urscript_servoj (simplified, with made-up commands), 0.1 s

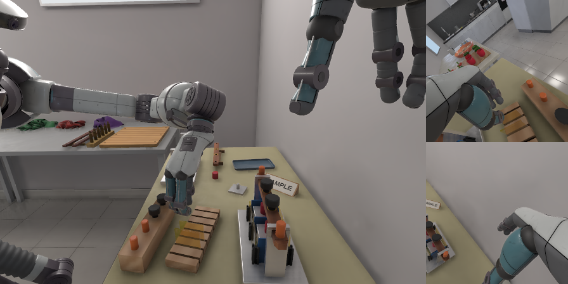R joints 23 110 19 91 105 -64 8, 679 -613 429, 0 0 -100, 100 0 0, 119, tips 21 -14 152, 30 130 154, 6 130 155. L joints 107 1 -77 86 102 -75 -45, 551 -326 150, 0 0 -100, 60 80 0, 14, tips 21 -41 153, 34 -76 155, 9 -76 155. Torso joints 406. Base. Camera 446 -784 461, 35 88 -32, 93 -37 -2
right: servoj([0.4023, 1.9222, 0.3316, 1.5917, 1.8395, -1.1226, 0.1460])
right: rq_move(0)
right: set_thumb([0.021, -0.014, 0.152])
right: set_index([0.030, 0.130, 0.154])
right: set_middle([0.006, 0.130, 0.155])
left: servoj([1.8717, 0.0093, -1.3433, 1.5010, 1.7823, -1.3073, -0.7795])
left: rq_move(225)
left: set_thumb([0.021, -0.041, 0.153])
left: set_index([0.034, -0.076, 0.155])
left: set_middle([0.009, -0.076, 0.155])
set_torso([0.406])
set_base([0.000, 0.000, 0.0000])

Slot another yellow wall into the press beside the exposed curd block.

right: servoj([0.4040, 1.9208, 0.3313, 1.5936, 1.8387, -1.1223, 0.1475])
left: servoj([1.8425, -0.0002, -1.3625, 1.4871, 1.7630, -1.2914, -0.8183])
left: set_index([0.034, -0.075, 0.154])
left: set_middle([0.009, -0.076, 0.154])
set_base([0.000, 0.000, 0.0002])
